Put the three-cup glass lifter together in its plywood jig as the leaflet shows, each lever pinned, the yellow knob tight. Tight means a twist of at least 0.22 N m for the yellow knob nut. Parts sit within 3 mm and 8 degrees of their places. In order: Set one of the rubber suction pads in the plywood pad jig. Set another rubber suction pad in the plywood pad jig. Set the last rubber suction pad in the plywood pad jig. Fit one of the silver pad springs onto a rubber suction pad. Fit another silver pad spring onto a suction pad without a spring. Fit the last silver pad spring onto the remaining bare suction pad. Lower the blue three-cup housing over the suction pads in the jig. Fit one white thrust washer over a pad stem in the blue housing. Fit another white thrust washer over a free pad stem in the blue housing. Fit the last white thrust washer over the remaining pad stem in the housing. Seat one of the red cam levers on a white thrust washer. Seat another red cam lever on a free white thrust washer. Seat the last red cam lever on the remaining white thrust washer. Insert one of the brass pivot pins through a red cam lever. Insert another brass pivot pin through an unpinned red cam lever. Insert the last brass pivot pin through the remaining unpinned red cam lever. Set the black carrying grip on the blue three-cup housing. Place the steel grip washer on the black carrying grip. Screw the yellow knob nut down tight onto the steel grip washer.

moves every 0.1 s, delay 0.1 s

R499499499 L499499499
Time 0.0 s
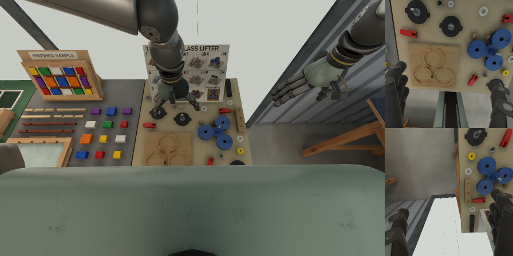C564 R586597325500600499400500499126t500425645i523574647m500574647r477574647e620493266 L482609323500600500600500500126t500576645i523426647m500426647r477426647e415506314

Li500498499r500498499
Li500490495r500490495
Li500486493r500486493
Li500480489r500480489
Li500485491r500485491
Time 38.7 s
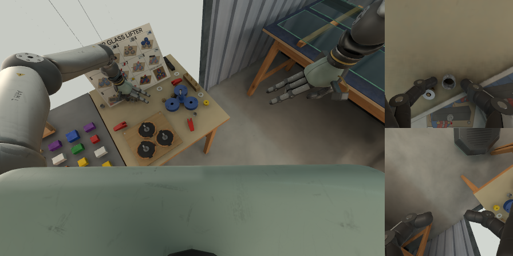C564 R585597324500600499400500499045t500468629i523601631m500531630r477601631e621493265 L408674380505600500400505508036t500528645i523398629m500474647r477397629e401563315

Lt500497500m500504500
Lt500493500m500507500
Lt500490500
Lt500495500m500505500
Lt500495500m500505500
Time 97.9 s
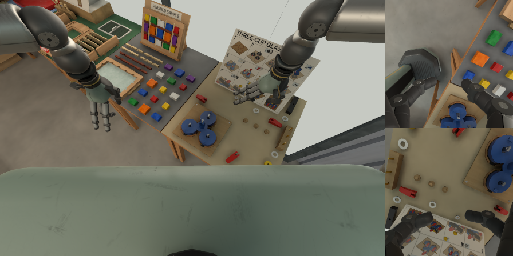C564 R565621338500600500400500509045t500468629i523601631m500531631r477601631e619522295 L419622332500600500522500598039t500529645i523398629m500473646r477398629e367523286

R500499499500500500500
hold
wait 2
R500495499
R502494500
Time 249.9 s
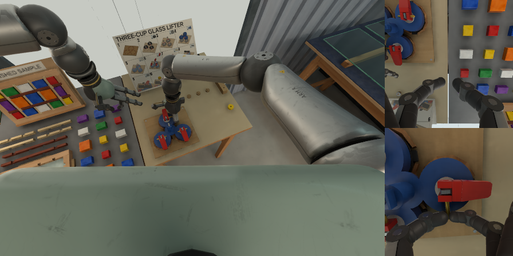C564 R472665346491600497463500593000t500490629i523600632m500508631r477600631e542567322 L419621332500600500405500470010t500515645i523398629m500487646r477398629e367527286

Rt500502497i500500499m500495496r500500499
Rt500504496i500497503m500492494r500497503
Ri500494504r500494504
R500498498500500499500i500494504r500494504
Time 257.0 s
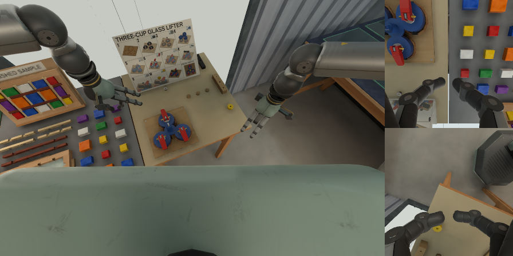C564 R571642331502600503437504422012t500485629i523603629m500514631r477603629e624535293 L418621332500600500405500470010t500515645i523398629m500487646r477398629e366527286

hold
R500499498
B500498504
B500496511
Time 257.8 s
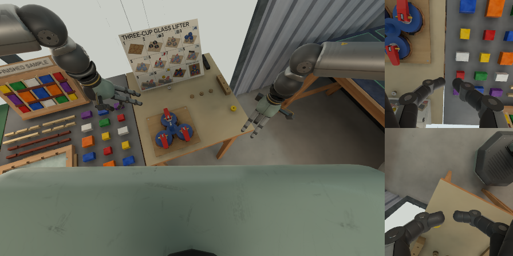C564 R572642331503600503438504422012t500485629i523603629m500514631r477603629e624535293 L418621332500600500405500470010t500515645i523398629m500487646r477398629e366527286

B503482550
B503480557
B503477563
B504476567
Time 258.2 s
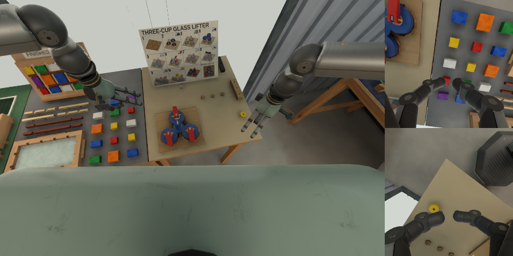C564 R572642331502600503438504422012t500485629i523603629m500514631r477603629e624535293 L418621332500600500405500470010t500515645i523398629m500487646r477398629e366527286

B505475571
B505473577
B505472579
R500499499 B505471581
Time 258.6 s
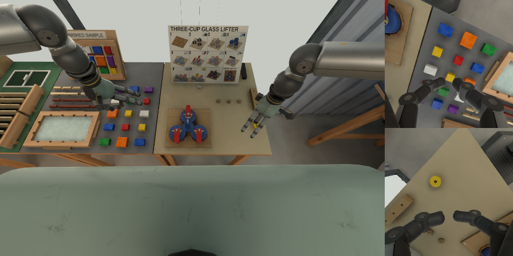C564 R572642331502600503438504422012t500485629i523603629m500514631r477603629e624535293 L418621332500600500405500470010t500515645i523398629m500487646r477398629e366527286

B505471582
B505470583
B505471581
B505472579
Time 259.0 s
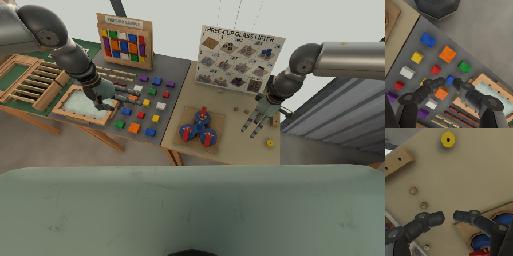C564 R572642331503600503438504422012t500485629i523603629m500514631r477603629e624535293 L418621332500600500405500470010t500515645i523398629m500487646r477398629e366527286

B505473579
B505474575
B505474572
B504476566
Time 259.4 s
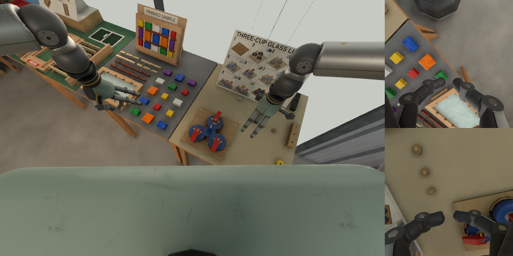C564 R572642331502600503438504422012t500485629i523603629m500514631r477603629e624535293 L418621332500600500405500470010t500515645i523398629m500487646r477398629e366527286

B503479559
B503481553
B502483547
B502486541
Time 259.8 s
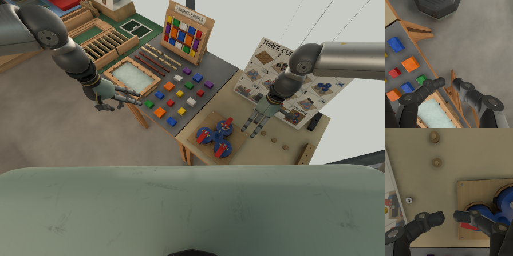C564 R571642331502600503438504422012t500485629i523603629m500514631r477603629e623535293 L418621332500600500405500470010t500515645i523398629m500487646r477398629e366527286

B502489533
B501491524
B500494516
B500497508
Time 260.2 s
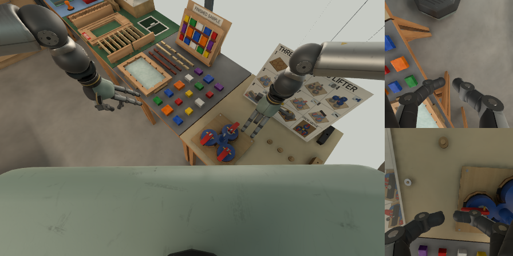C564 R572642331503600503438504422012t500485629i523603629m500514631r477603629e624535293 L418621332500600500405500470010t500515645i523398629m500487646r477398629e366527286

hold
hold
hold
hold
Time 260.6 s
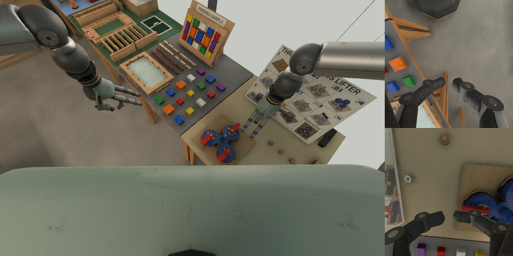C564 R572642331502600503438504422012t500485629i523603629m500514631r477603629e624535293 L418621332500600500405500470010t500515645i523398629m500487646r477398629e366527286

hold
hold
Rt500496504m500503504
Rt500482514m500518513
Rt500461519m500541518
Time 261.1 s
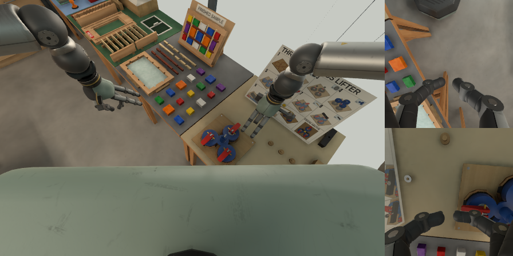C564 R572642331502600503438504422013t500484630i523603629m500514632r477603629e624535293 L418621332500600500405500470010t500515645i523398629m500487646r477398629e366527286

Rt500451513m500548512
Rt500459504m500541502
Rt500474498m500524497
Rt500485497
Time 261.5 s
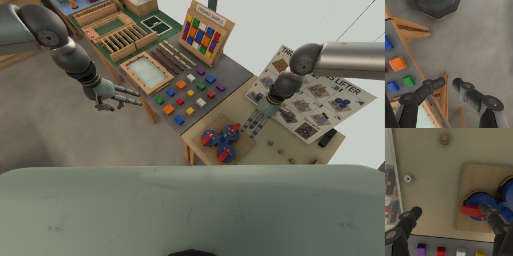C564 R572642331502600503438504422094t500446648i523603629m500557650r477603629e624535293 L418621332500600500405500470010t500515645i523398629m500487646r477398629e366527286

hold
hold
Rm500499500
Rt500503499m500496500
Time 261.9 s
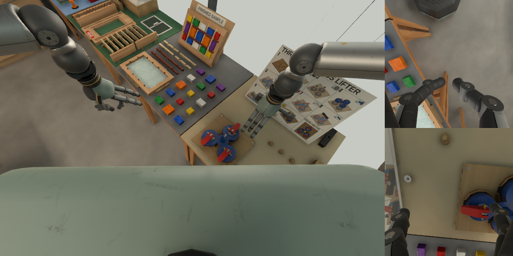C564 R572642331502600503438504422126t500425645i523603629m500574647r477603629e624535293 L418621332500600500405500470010t500515645i523398629m500487646r477398629e366527286

Rt500507500m500492500
Rt500510500m500490500
Rt500510500m500490500
Rt500509500m500490500
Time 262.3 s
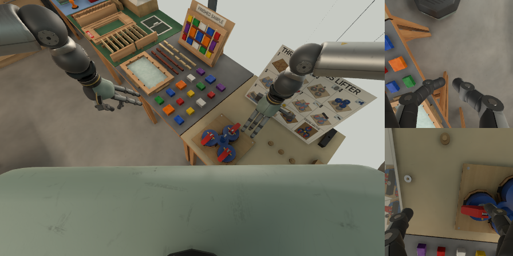C564 R572642331502600503438504422113t500433646i523603629m500564647r477603629e624535293 L418621332500600500405500470010t500515645i523398629m500487646r477398629e366527286

Rt500507499m500490499
Rt500506499m500489500
Rt500506499m500489500
Rt500507499m500489500
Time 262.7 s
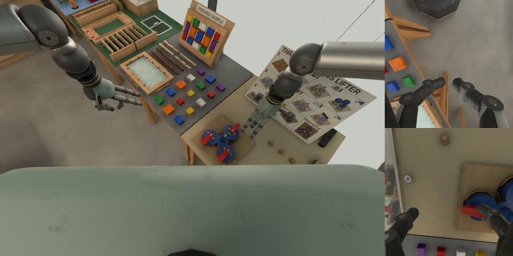C564 R572642331502600503438504422094t500441645i523603629m500553646r477603629e624535293 L418621332500600500405500470010t500515645i523398629m500487646r477398629e366527286

Rt500508500m500488500
Rt500509500m500488500
Rt500509500m500488500
Rt500509500m500488500
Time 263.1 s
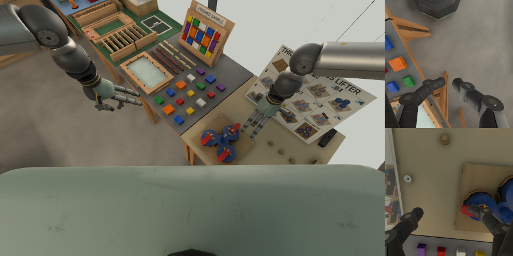C564 R572642331502600503438504422069t500450645i523603629m500537647r477603629e624535293 L418621332500600500405500470010t500515645i523398629m500487646r477398629e366527286

Rt500509500m500495500
Rt500509500m500495500
Rt500509500
Rt500510500
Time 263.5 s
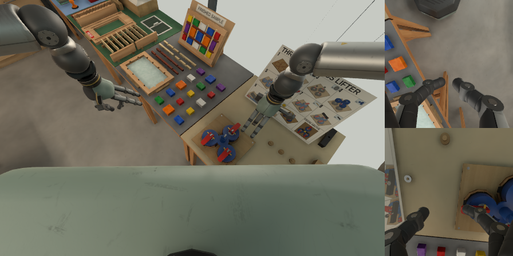C564 R572642331502600503438504422051t500460645i523603629m500529647r477603629e624535293 L418621332500600500405500470010t500515645i523398629m500487646r477398629e366527286

Rt500501500m500498500
Rt500503499i500498502m500493498r500498502
Rt500502500i500499500m500499500r500501500
Rt500505500m500501500
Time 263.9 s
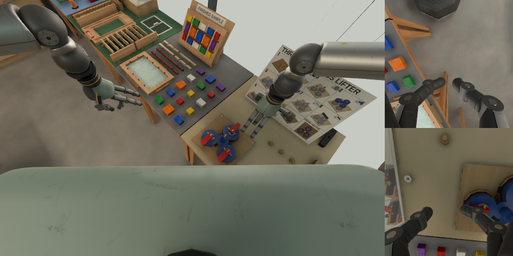C564 R572642331502600503438504422042t500465645i523602629m500524646r477602629e624535293 L418621332500600500405500470010t500515645i523398629m500487646r477398629e366527286

Rt500505500
Rt500502500
Rt500502499i500503497m500496499r500499500
R500496499t500502500i500505496m500501500r500500499
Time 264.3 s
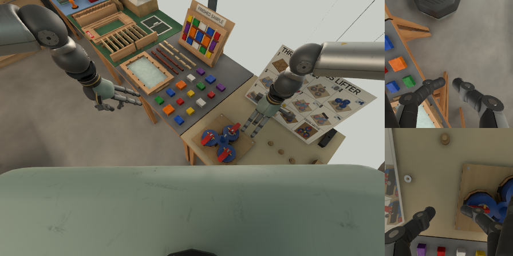C564 R572642331502600503438504422040t500469645i523598633m500526646r477602630e624535293 L418621332500600500405500470010t500515645i523398629m500487646r477398629e366527286

R501492499t500502500i500504496m500497500r500501499
R514494498500496500500i500503498m500502501r500502498
R531501497499490500500i500504496
R545507496499487499500i500504496r500504496
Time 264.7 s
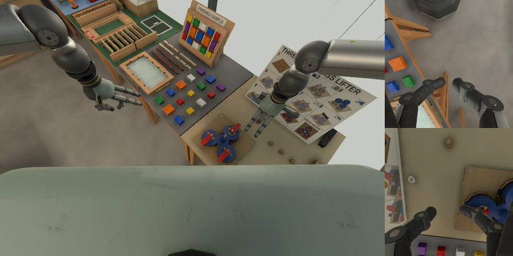C564 R576640330502600503441504419037t500471645i523600632m500525646r477599633e626535290 L418621332500600500405500470010t500515645i523398629m500487646r477398629e367527286

R552509496500485499500i500502498r500503498
R554509495500483499500i500501499m500501500
R555508494499482499500r500504496
R553508490500480500500r500503498
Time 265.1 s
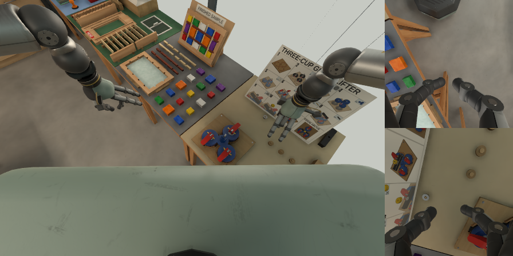C564 R595644329503600503459504409038t500471645i523602629m500526647r477600631e634539276 L418621332500600500405500470010t500515645i523398629m500487646r477398629e366527286

R552508485501478501500e515515460
R552508480501476502500
R551507476501474502500
R549507475501473503500
